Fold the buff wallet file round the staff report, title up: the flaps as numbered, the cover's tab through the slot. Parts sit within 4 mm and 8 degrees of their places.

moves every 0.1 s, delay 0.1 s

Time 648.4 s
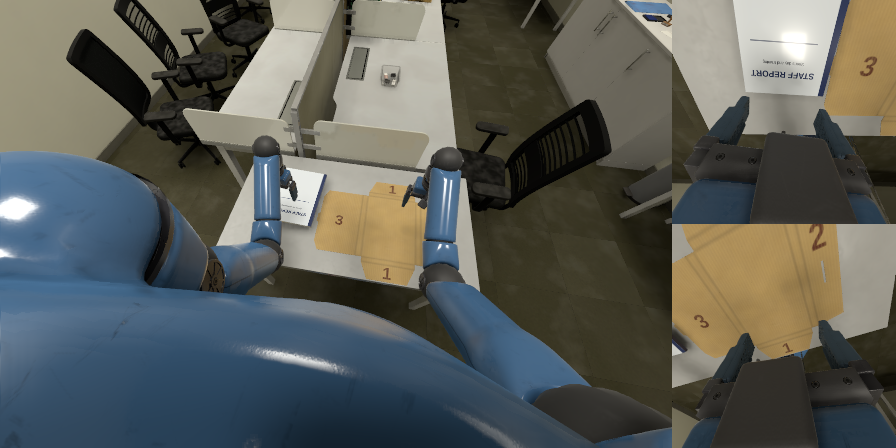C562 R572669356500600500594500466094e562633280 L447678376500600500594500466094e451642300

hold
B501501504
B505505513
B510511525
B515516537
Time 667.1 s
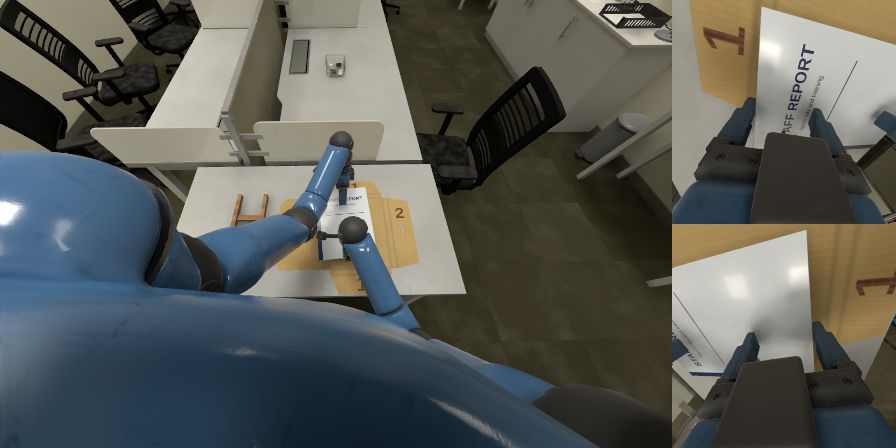C562 R509687325499598520509520402078e543648246 L504685380502598480509480402078e471629317

B497488473
B498492482
B499496491
hold
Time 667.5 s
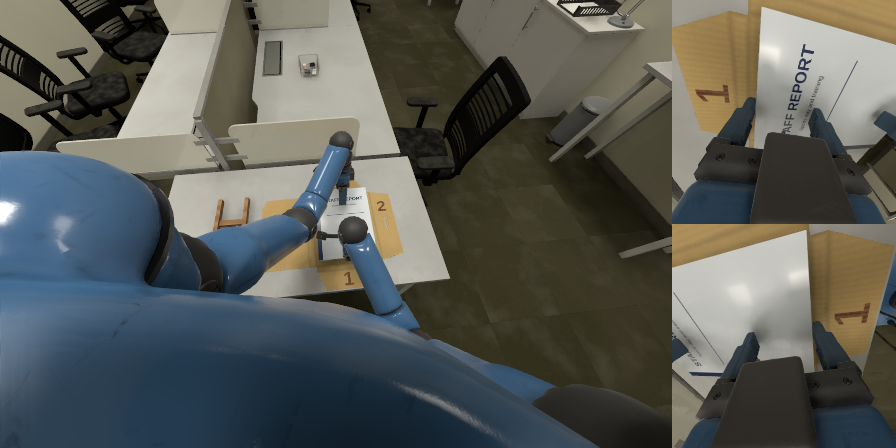C562 R509687326499598520509520402078e545648245 L504685380502598480509480402078e473629317

hold
hold
hold
hold
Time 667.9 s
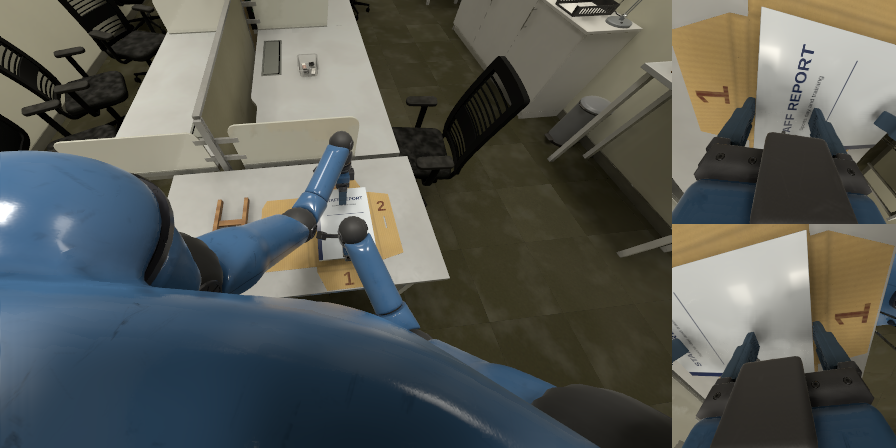C562 R509687325499598519509519402078e545648244 L504686380502598480509480402078e474629317

R498501506503500502500 L498506494497500501500
R496506507502499503500 L494512495496499502500
R495507507 L493512495
R496504507502499502500 L495509495496499501500
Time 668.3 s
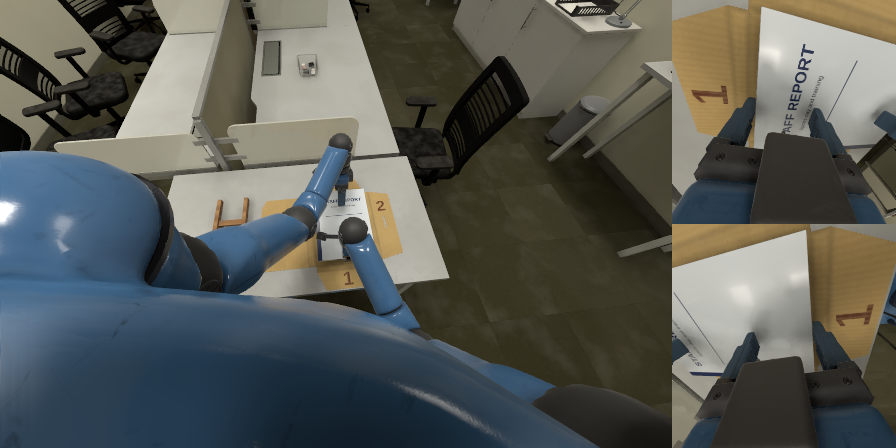C562 R508689326497598519510519402078e545648245 L502688380501598479511479403078e474629318

R497500506 L497506494
hold
L500500493498500500500
hold
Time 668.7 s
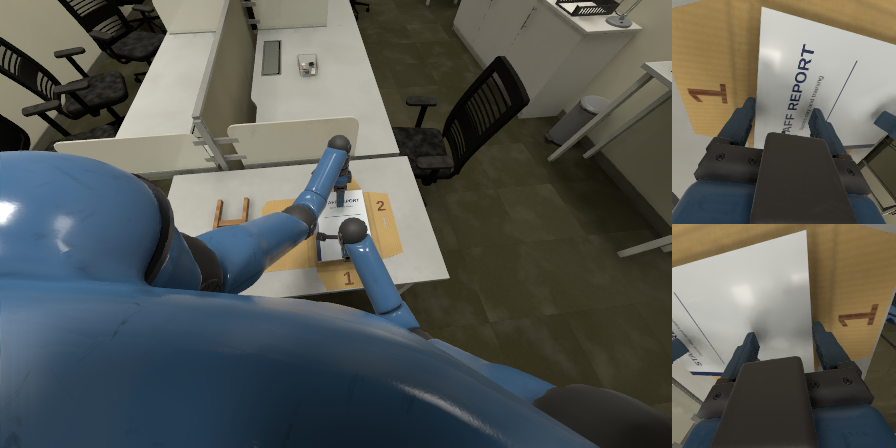C562 R508691326496598518511518402078e545648245 L501690381500598478512478403078e473628318

hold
hold
R499501506 L500505494
R499504507502500500500 L500510494496500499500
R499505506 L500511494
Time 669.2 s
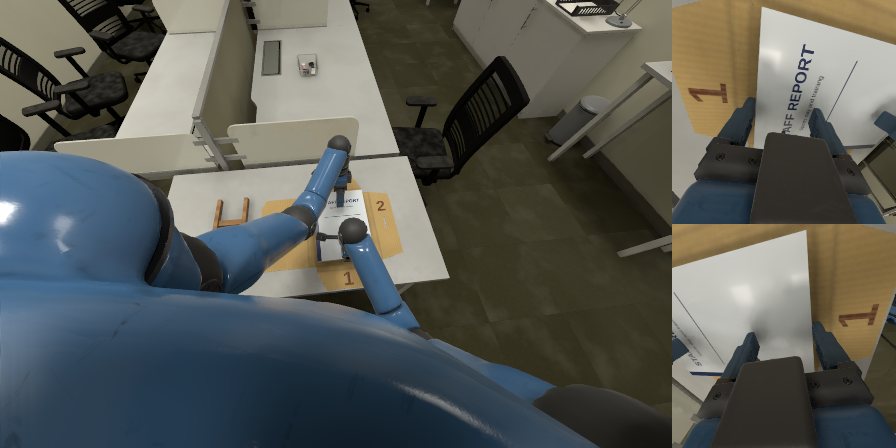C562 R508692326496598518511519402078e545648245 L501691381500598479512479403078e473628318

R499505507 L500509495
R499504506 L500507494
R500501505 L500505494
R500498502 L500503496
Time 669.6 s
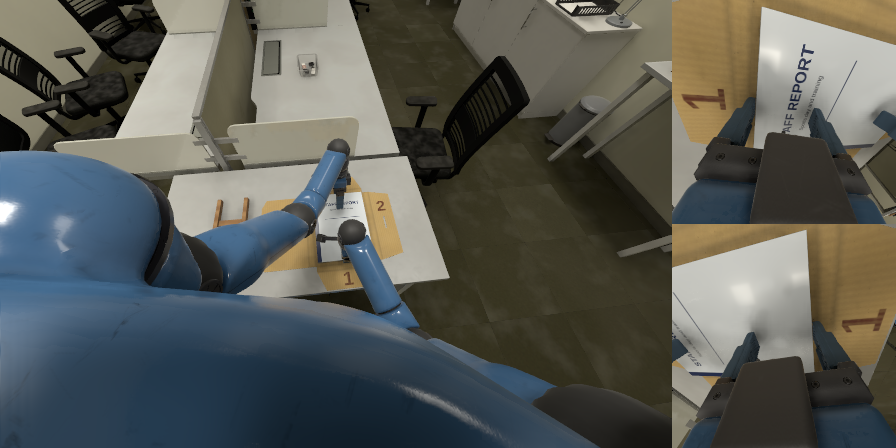C562 R508695326496598517511518402078e545648245 L501695381501597478512478403078e473627319

R500497500 L500501499
R500497498 L500500502
R500496497 L498498505499500500500
R500494497 L489497515503500500500
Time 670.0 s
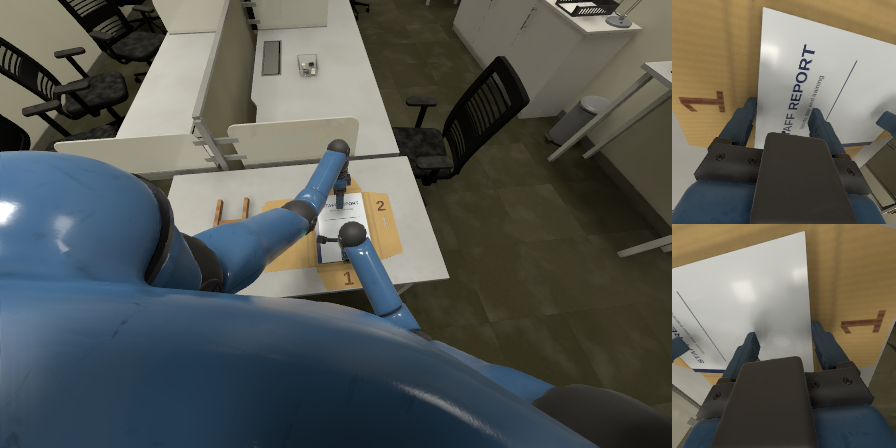C562 R508695326496598520511520403076e546648243 L501696382501597476512476404076e474625322

R501493499499500500500 L480498524506500500500
R505497505493500498500 L477498528507500499500
R509503511488500497500 L477498529507500499500
R509507512487500497500 L478501530508500500500
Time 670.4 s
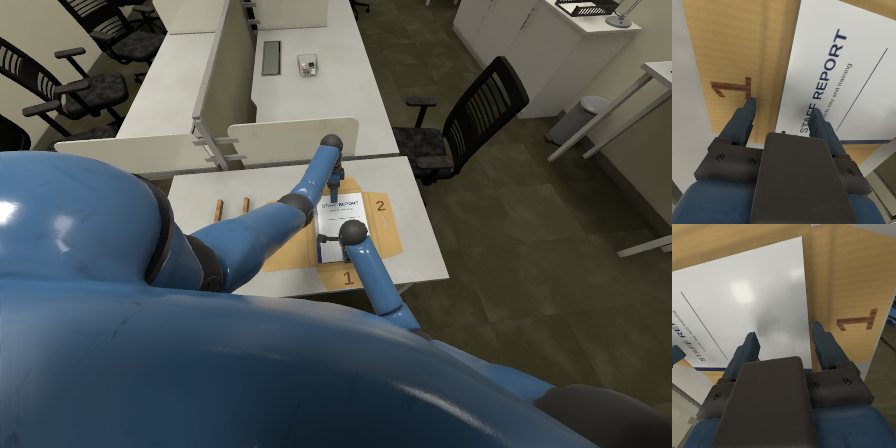C562 R509693326497599515511516402076e545648246 L494695391501598483512483402076e471623325

R508509509489500497500 L479505529508500501500
R505508505494500498500 L483506525507500501500
R502507501 L488506518506500500500
R500505499 L493503509504500500500
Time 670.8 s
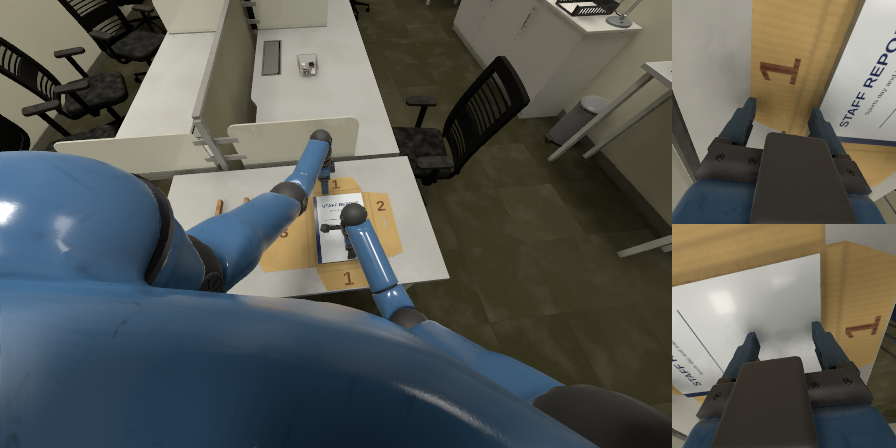C562 R512697330501600500511500401076e542644256 L485697402501600493512493401076e468618330

L498500503
hold
hold
hold
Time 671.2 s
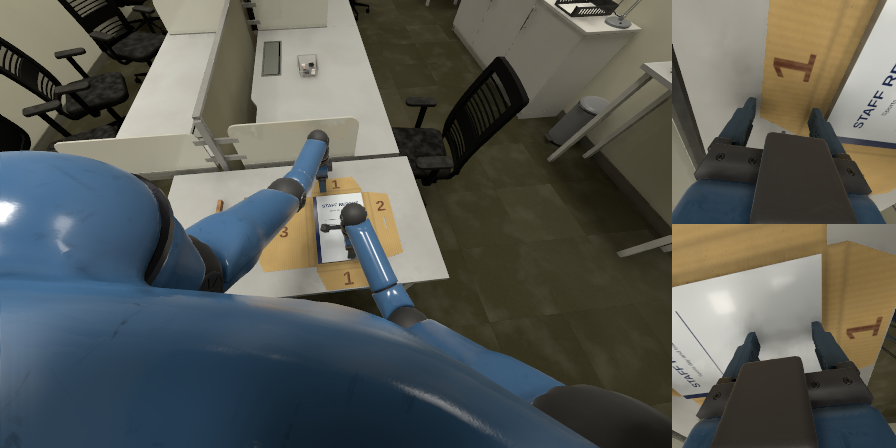C562 R512697331501600500512500401076e542644257 L483698405501600497512497401076e467617332

L500500500
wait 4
L499500501
hold
L499500501
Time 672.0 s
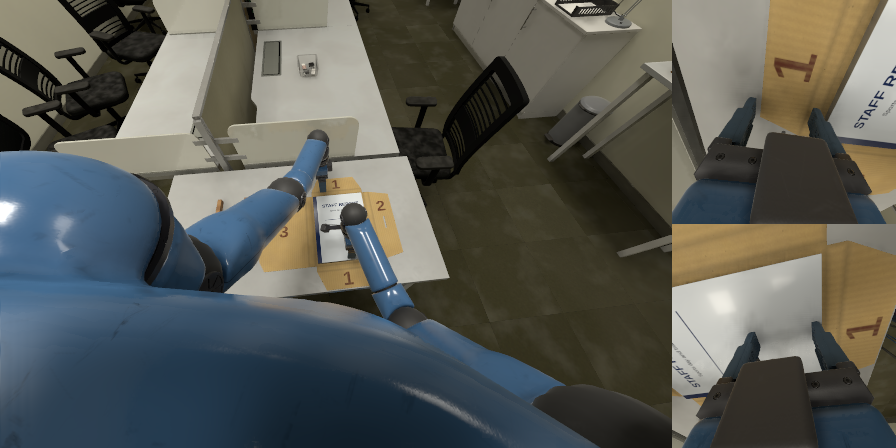C562 R512697331501600500512500401076e542644257 L483698406501600497512497401076e467617332

hold
hold
hold
L501504499
L501507498500500501500
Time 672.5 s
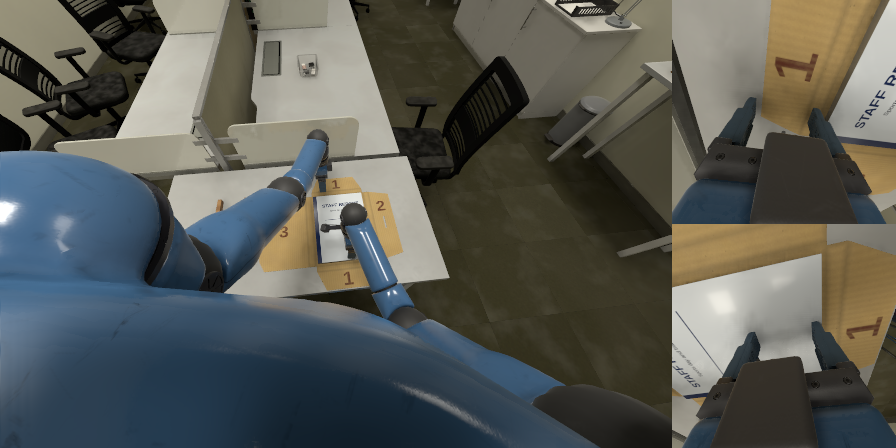C562 R512697331501600500512500401076e542644257 L483698406501600497512497401076e467616333

L501506498
L501504498
L501502496
L501501494
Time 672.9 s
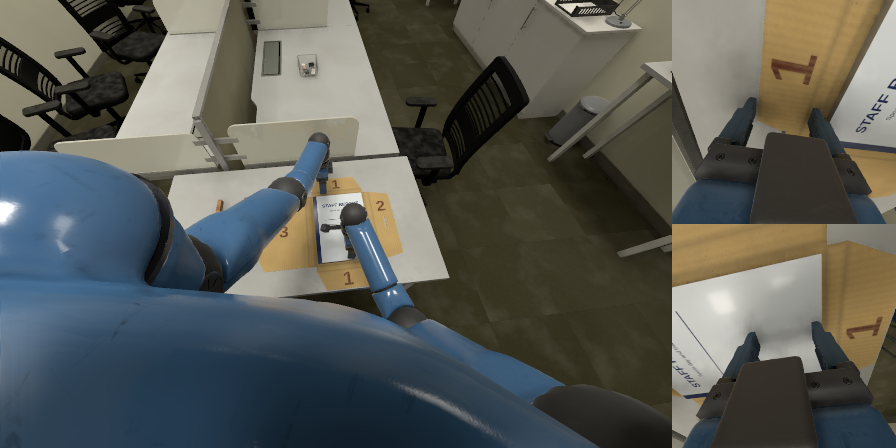C562 R512697331501600500512500401076e542644257 L484700404500600497512497401076e467618332

L500501495499500500500
L500500496
L500498497
L500496498
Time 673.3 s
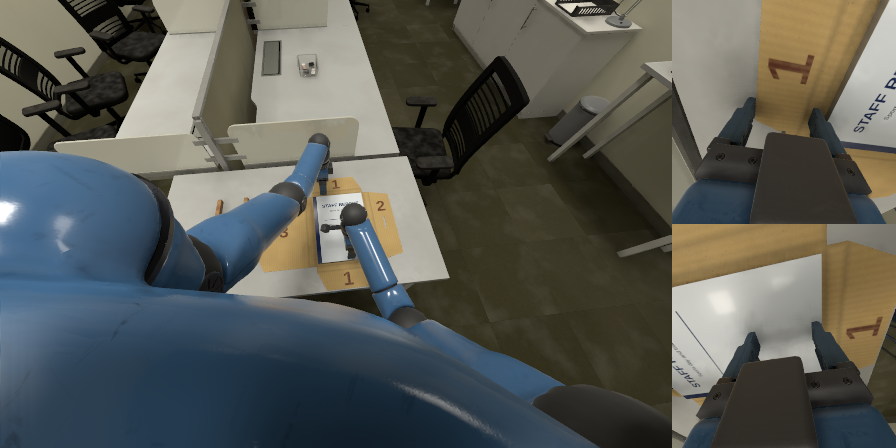C562 R512697330501600500512500401076e542644257 L484700404500600498512498401077e467619330

L500497501
L500500504
L500502504
L499503501
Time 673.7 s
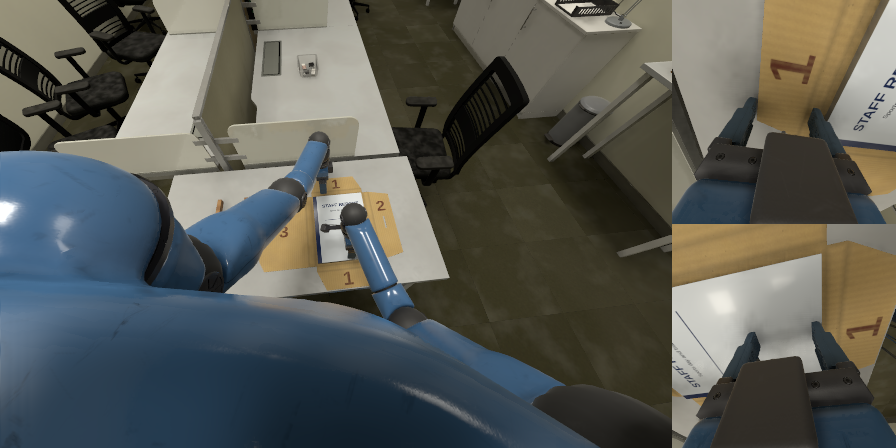C562 R512697331501600500512500401076e542644257 L484699405500600497512497401076e467617332

L500503497
L501500495
L501496496
L500491496
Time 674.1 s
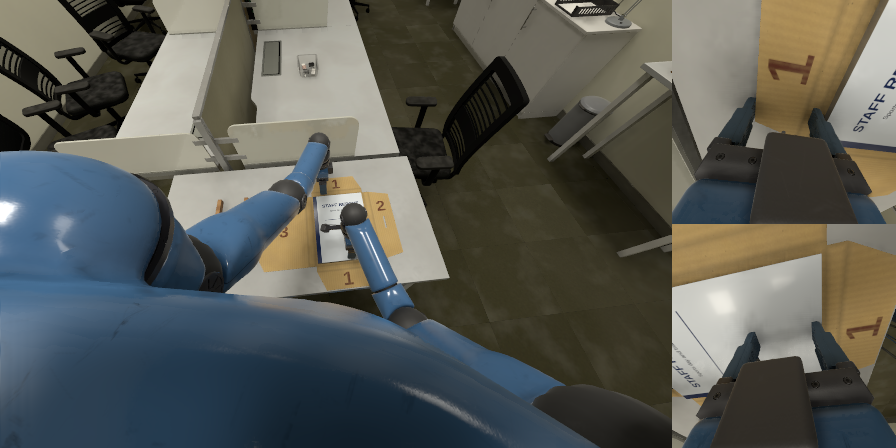C562 R512697330501600500512500401076e542644257 L484699404500600497512497401077e467619331

L501482493498500500500
L501474490
L502472484
L502472479
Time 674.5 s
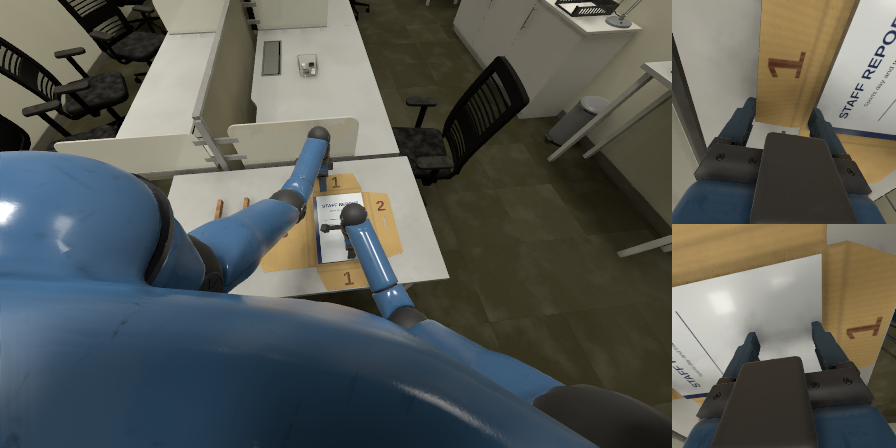C562 R512697330501600500512500401076e542644257 L484689400500600496512496401077e467625325

L503476474
L503481471500500500500
L504487468501500500500
L504492466501500500500
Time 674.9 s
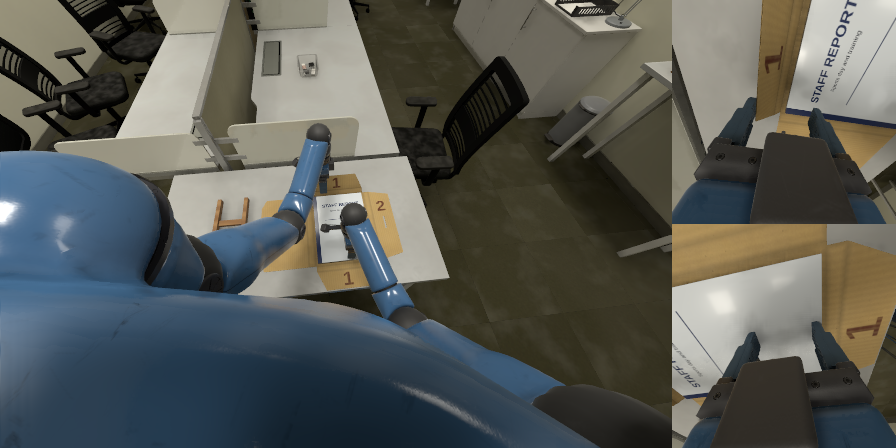C562 R512697331501600500512500401076e542644257 L485680390500600498512498401076e466632317

L504498466
R501503498 L503503469
R502498496 L503510474
R505492491 L502515480
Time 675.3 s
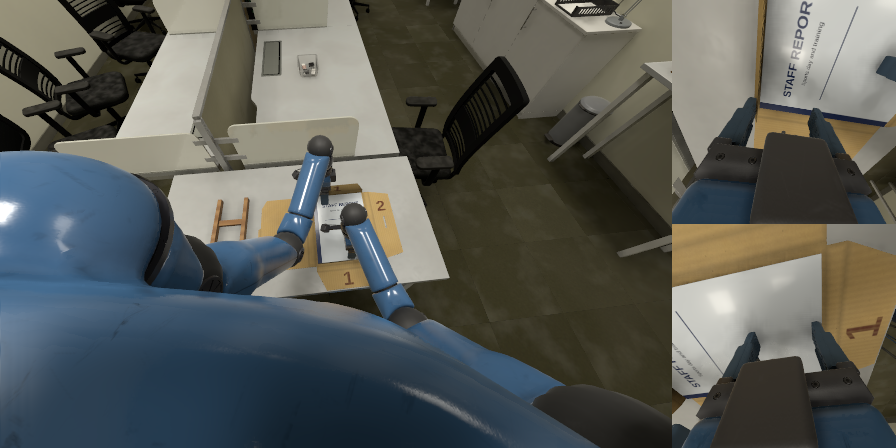C562 R512697330501600500512500401076e542645256 L487681375500600499512499401076e465641302

R506491483 L502516485
R507495476501500500500 L502516488498500500500
R507499472501500500500 L501516490497500499500
R507501472501500500500 L500515492497500499500
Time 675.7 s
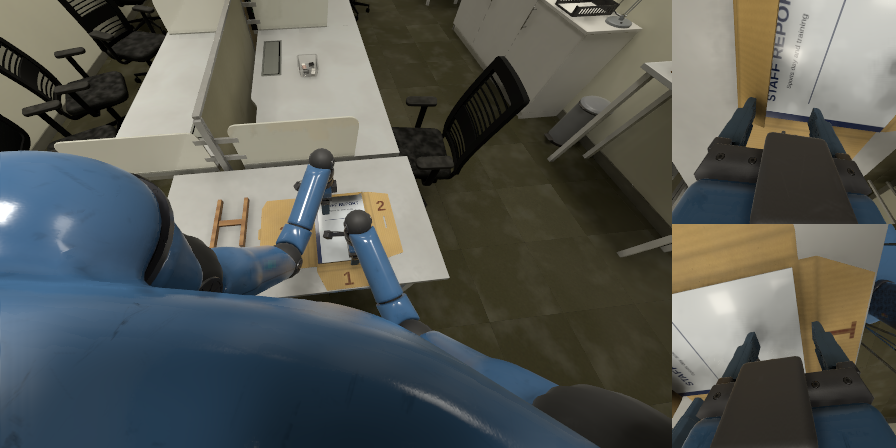C562 R515694322501600501511501401076e545647250 L488687370500600497512497401076e464643298

R506502473501500500500 L500515495
R506502473501500500500 L500515498
R507503473501500500500 L500514501
R508505474 L499513502
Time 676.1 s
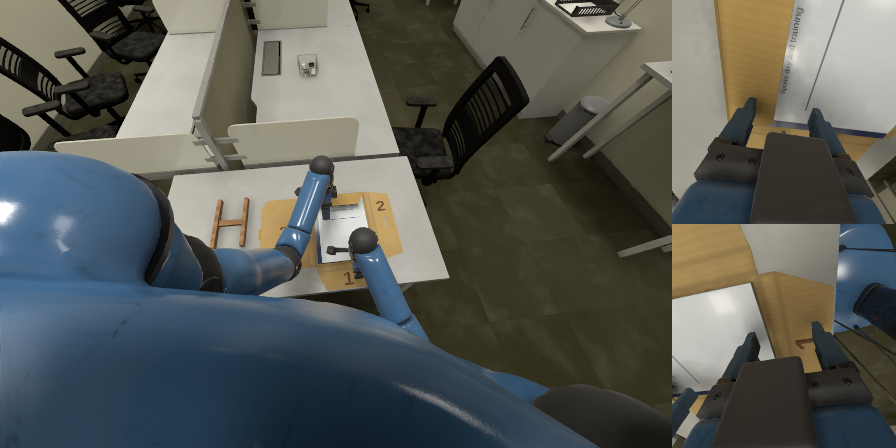C562 R518695310501600503512503401076e549649238 L488693368501600495512495401076e463643296

R507508479 L499509502
R506509486 L500507501
R504506493
hold
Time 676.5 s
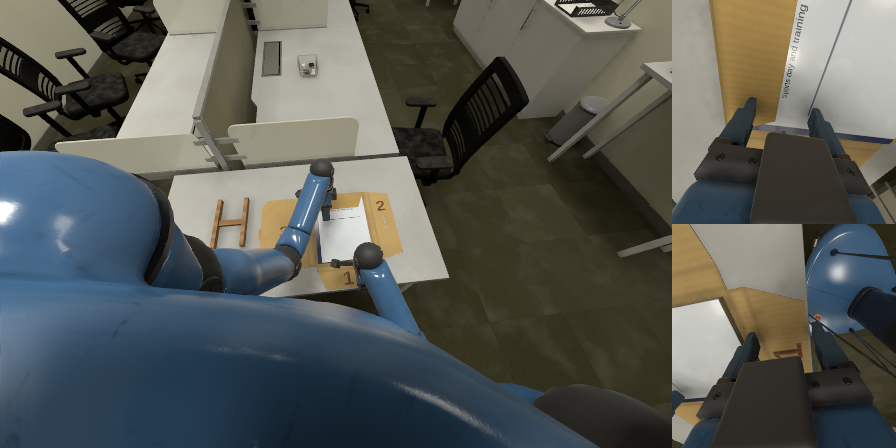C562 R521698302501600503511503401076e554650229 L488696369501600496512496401076e463643297

hold
hold
hold
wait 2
R499500502
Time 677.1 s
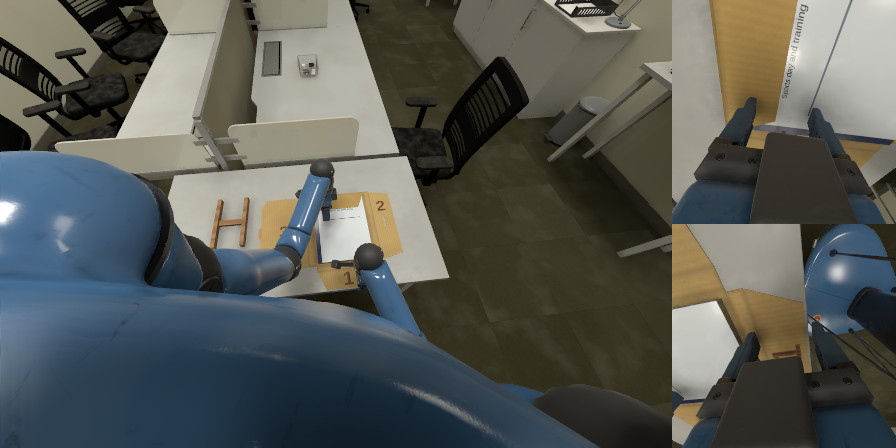C562 R521698302501600503511503401076e554650228 L488696369500600496512496401075e463644296

R499501503
hold
R500500502
hold
hold
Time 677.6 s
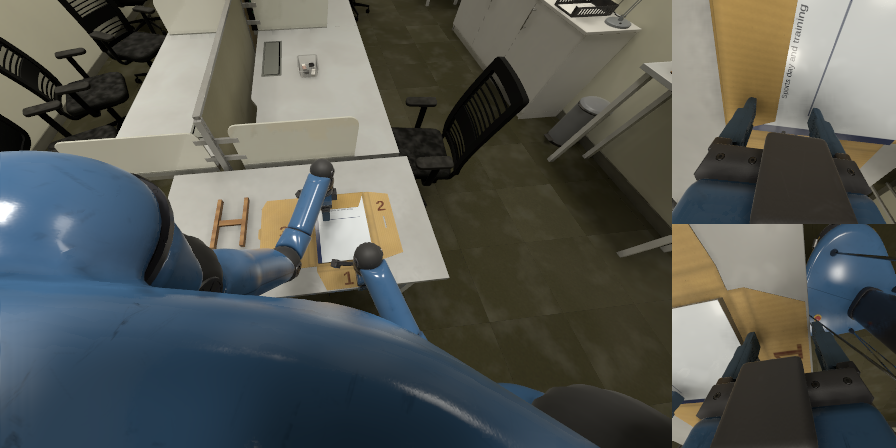C562 R521698302501600503511503401076e554650229 L488696369500600496512496401075e463644296

R500503501500500501500
R500505502
R500505502500500501500
R500503503
R500501505
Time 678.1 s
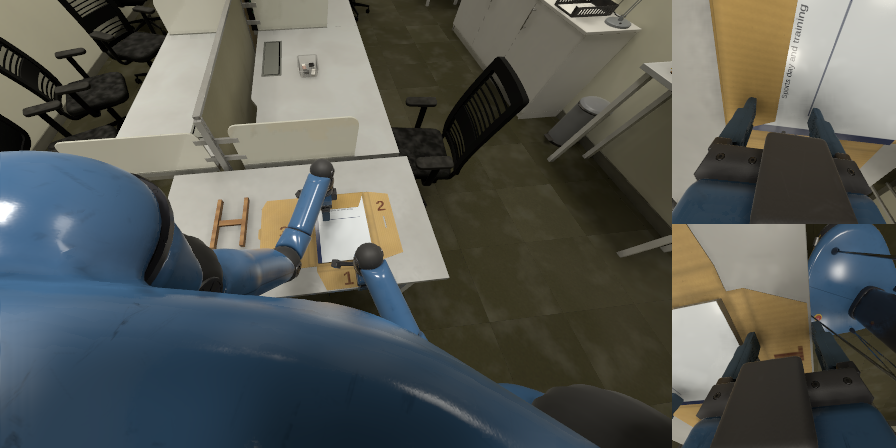C562 R521700303499600503512504401076e554650229 L488696369500600496512496401075e463644296

R499500508
hold
hold
R499497503501500500500
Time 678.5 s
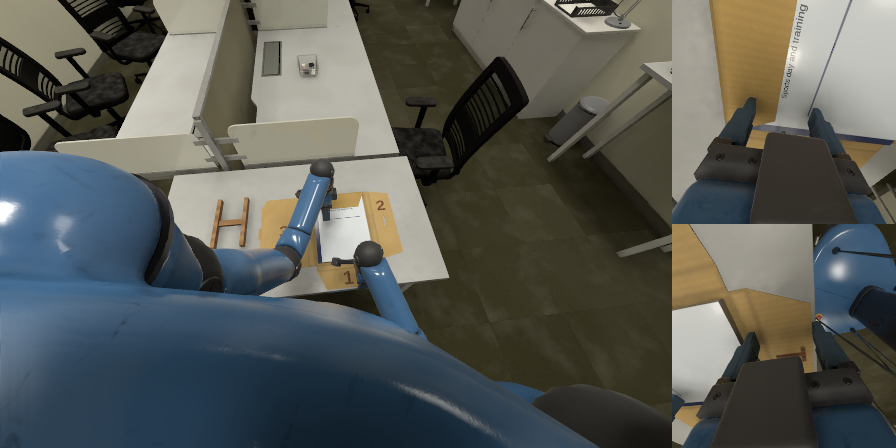C562 R521700304499600503512503401077e553650230 L488696370500600496512496401076e463644296

R499495503
R500496500
R500499497
R500503497
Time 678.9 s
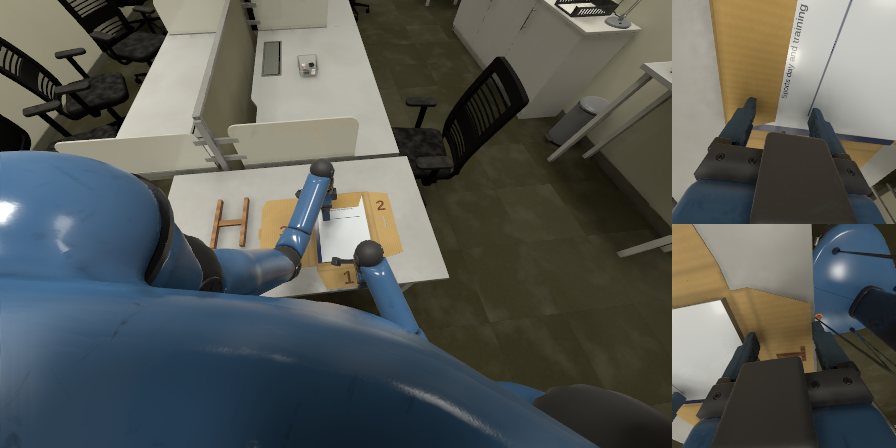C562 R521699304499600503512503401076e553650230 L488696369500600496512496401076e463644296

R500504499
R500503503
R500500506
R500495506501500500500
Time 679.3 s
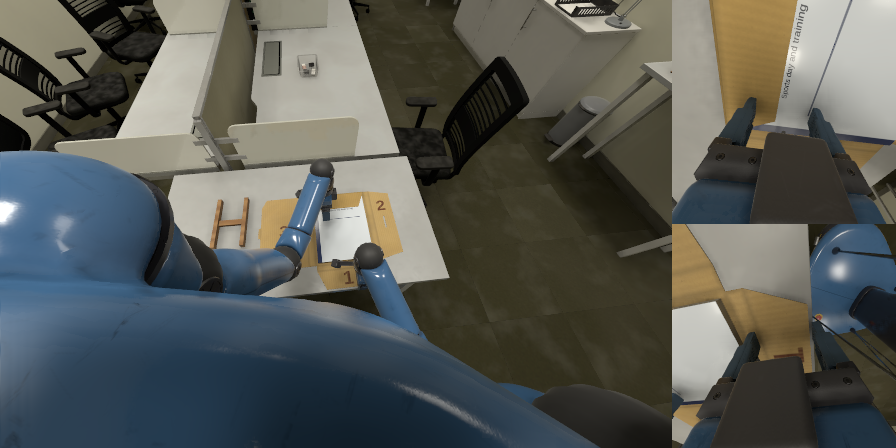C562 R521700303499600504512504401076e554650229 L488696369500600496512496401076e463644296

R499490504503500500500
R499480507506500501500
R498471511508500501500
R498467516508500501500
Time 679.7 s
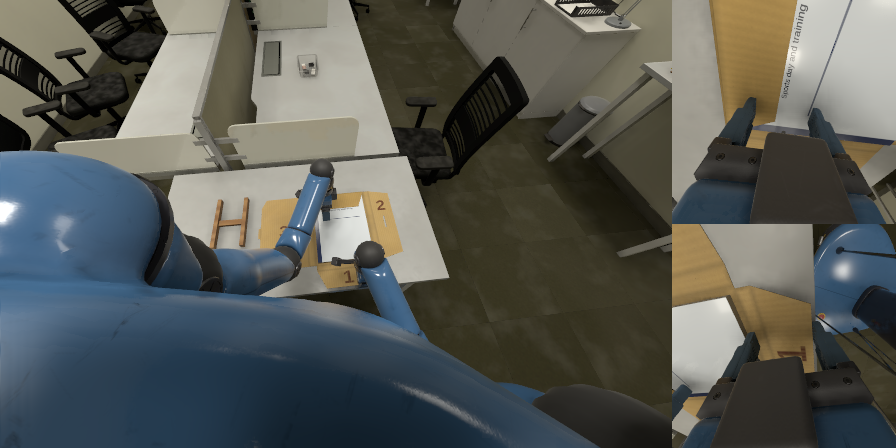C562 R520693305499600509512509401077e553650229 L488696370500600497512497401076e463644296

R497469521507500501500
R497474526505500501500
R496479530
R496485533500500500500
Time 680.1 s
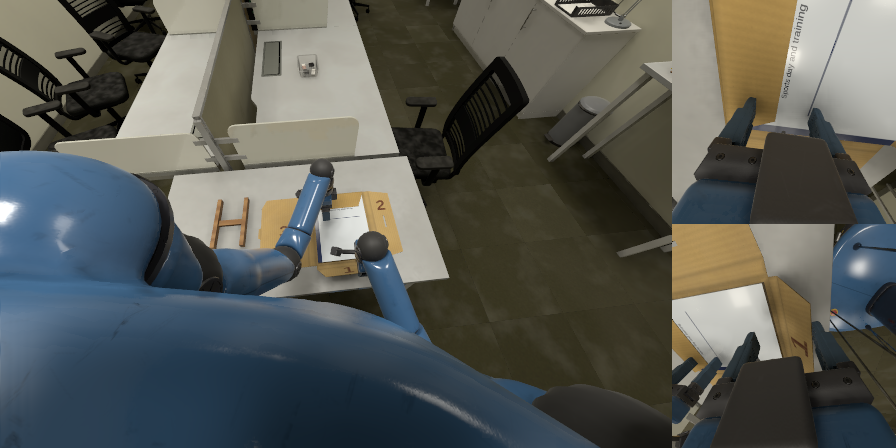C562 R520682313498599517512517402076e551650234 L488696370500600496512496401076e463644296

R496491534498500500500
R496497534498500500500
R497502532498500500500
R497509526
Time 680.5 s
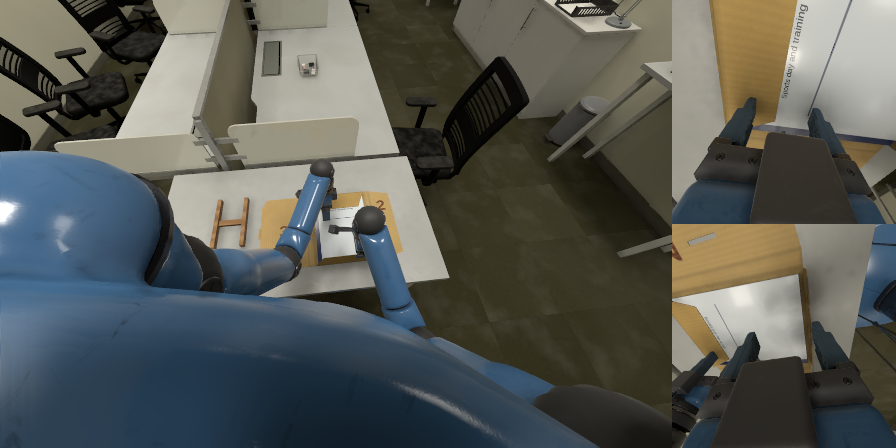C562 R518678327498599515512515402076e546647248 L488696369500600496512496401076e463644296

R498515520499500500500
R498518515498500499500
R499518512498500499500
R499517510498500500500
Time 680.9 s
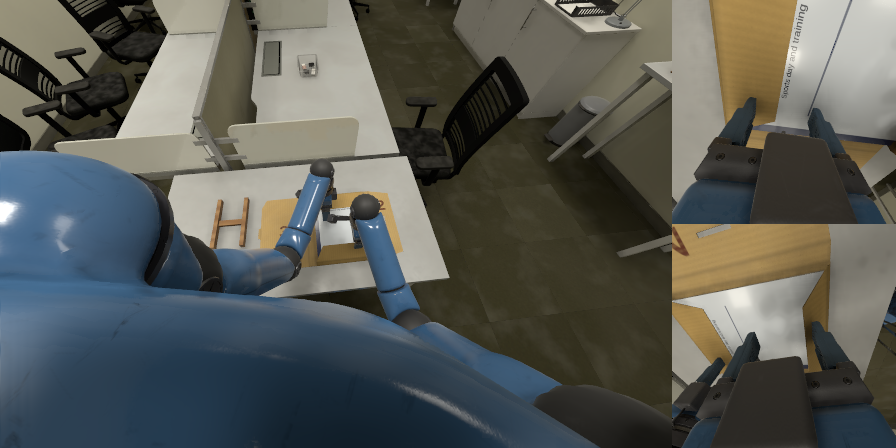C562 R517684337499599511512511401076e543644258 L488696369500600496512496401076e463644296

R499517507498500500500
R499516505498500500500
R500516502498500500500
R500515500498500500500
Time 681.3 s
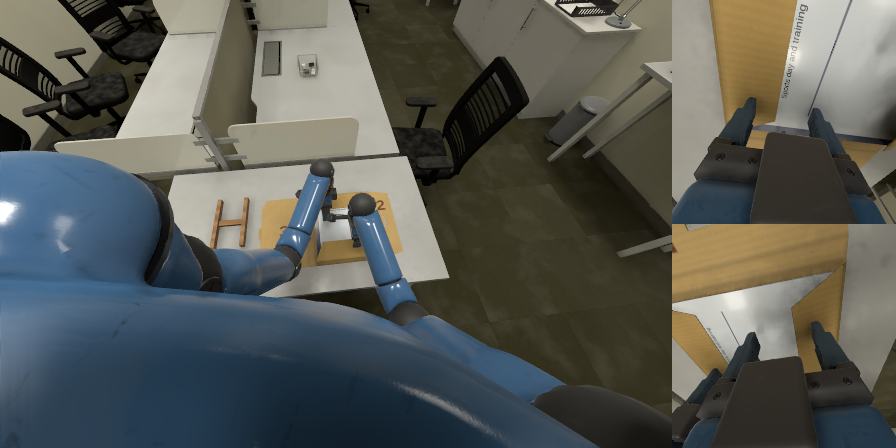C562 R516690339499600508512508401076e543643260 L488696369500600496512496401076e463644296

R501513499
R500510499499500500500
R501508498 L499504500
R501505495 L499504504
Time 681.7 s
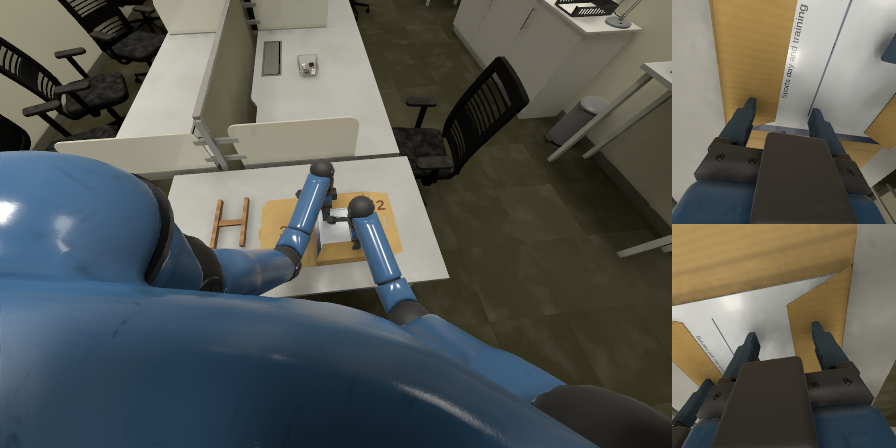C562 R516696339499600505512505401075e543643261 L488696369500600496512496401076e463644296

R501505491 L498504508
R502506488 L498504512
R502506488 L498505512
R502501491501500500500 L499506509
